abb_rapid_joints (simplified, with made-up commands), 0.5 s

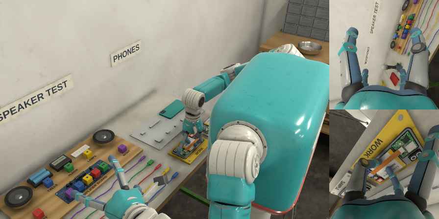R joints 47 34 -65 119 56 -98 91, 316 -120 24, 0 -1 -100, 99 -11 0, 15, tips 0 -15 123, 96 0 109, 0 14 123, -96 0 108. L joints -14 34 81 138 -71 92 -129, 231 468 349, 87 -38 -30, -48 -80 -38, 126, tips 0 73 123, 73 0 123, 0 -73 123, -73 0 123. Torso joints 491. Base. Camera -139 823 902, 43 -70 -56, -86 -52 -2
T_ROB_R: MoveAbsJ [46.6,34.2,-65.1,119.0,56.0,-98.4,91.3], v10, fine, tool0;
T_ROB_R: g_MoveTo 15.3;
T_ROB_R: Set_thumb [0.0,-15.0,122.6];
T_ROB_R: Set_index [95.9,0.0,108.9];
T_ROB_R: Set_middle [0.0,13.8,122.6];
T_ROB_R: Set_ring [-96.3,0.0,108.4];
T_ROB_L: MoveAbsJ [-14.2,33.9,81.2,138.1,-70.8,92.5,-128.8], v10, fine, tool0;
T_ROB_L: g_MoveTo 126.1;
T_ROB_L: Set_thumb [0.0,72.7,123.1];
T_ROB_L: Set_index [72.8,0.0,123.1];
T_ROB_L: Set_middle [0.0,-72.8,123.1];
T_ROB_L: Set_ring [-72.8,0.0,123.1];
Set_torso [491.4];
Set_base [0.0,0.0,0.0];

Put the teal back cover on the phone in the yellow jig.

T_ROB_R: MoveAbsJ [47.6,35.3,-63.4,119.9,58.1,-99.5,91.0], v40, fine, tool0;
T_ROB_R: g_MoveTo 22.6;
T_ROB_R: Set_thumb [0.0,-25.4,123.0];
T_ROB_R: Set_index [92.7,0.0,111.6];
T_ROB_R: Set_middle [0.0,23.6,122.6];
T_ROB_R: Set_ring [-93.5,0.0,111.5];
